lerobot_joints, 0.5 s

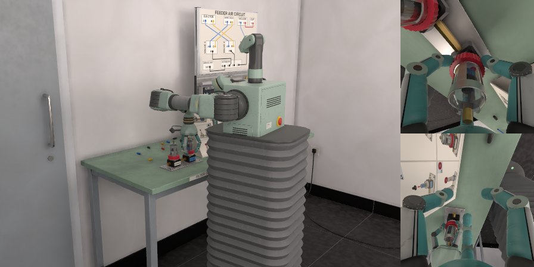R joints 86 63 -79 128 135 -120 -44, 380 -294 173, 0 0 -100, -86 50 0, 53, tips 0 -34 147, 30 17 147, -30 18 147. L joints 90 -2 -105 87 -116 90 47, 446 -92 66, 0 0 -100, 97 -26 0, 51, tips 0 33 146, 29 -17 146, -29 -17 146. Torso joints 376. Base. Camera -713 1504 632, 55 -80 -23, -83 -56 0
{"right_j1.pos": 86.5, "right_j2.pos": 63.2, "right_j3.pos": -78.7, "right_j4.pos": 128.1, "right_j5.pos": 134.5, "right_j6.pos": -120.3, "right_j7.pos": -43.7, "right_grip.pos": 37, "right_thumb_x.pos": 0.0, "right_thumb_y.pos": -34.2, "right_thumb_z.pos": 146.6, "right_index_x.pos": 29.7, "right_index_y.pos": 17.3, "right_index_z.pos": 146.8, "right_middle_x.pos": -30.0, "right_middle_y.pos": 17.6, "right_middle_z.pos": 146.7, "left_j1.pos": 90.3, "left_j2.pos": -1.6, "left_j3.pos": -104.6, "left_j4.pos": 87.1, "left_j5.pos": -115.6, "left_j6.pos": 89.9, "left_j7.pos": 47.0, "left_grip.pos": 36, "left_thumb_x.pos": 0.0, "left_thumb_y.pos": 33.4, "left_thumb_z.pos": 145.9, "left_index_x.pos": 28.9, "left_index_y.pos": -16.5, "left_index_z.pos": 145.8, "left_middle_x.pos": -29.2, "left_middle_y.pos": -17.3, "left_middle_z.pos": 145.6, "t1.pos": 375.9, "forward.pos": 0.0, "left.pos": 0.0, "turn_left.pos": 0.0}

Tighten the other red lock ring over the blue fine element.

{"right_j1.pos": 86.5, "right_j2.pos": 63.2, "right_j3.pos": -78.7, "right_j4.pos": 128.1, "right_j5.pos": 134.6, "right_j6.pos": -120.3, "right_j7.pos": -43.6, "right_grip.pos": 37, "right_thumb_x.pos": 0.0, "right_thumb_y.pos": -34.3, "right_thumb_z.pos": 146.5, "right_index_x.pos": 29.8, "right_index_y.pos": 17.3, "right_index_z.pos": 146.7, "right_middle_x.pos": -30.0, "right_middle_y.pos": 17.7, "right_middle_z.pos": 146.7, "left_j1.pos": 95.3, "left_j2.pos": -3.2, "left_j3.pos": -111.5, "left_j4.pos": 87.5, "left_j5.pos": -106.9, "left_j6.pos": 81.2, "left_j7.pos": -28.9, "left_grip.pos": 26, "left_thumb_x.pos": 0.0, "left_thumb_y.pos": 11.1, "left_thumb_z.pos": 136.9, "left_index_x.pos": 0.2, "left_index_y.pos": -0.3, "left_index_z.pos": 131.3, "left_middle_x.pos": -0.3, "left_middle_y.pos": -0.5, "left_middle_z.pos": 131.2, "t1.pos": 375.9, "forward.pos": 0.0, "left.pos": -0.1, "turn_left.pos": 0.0}
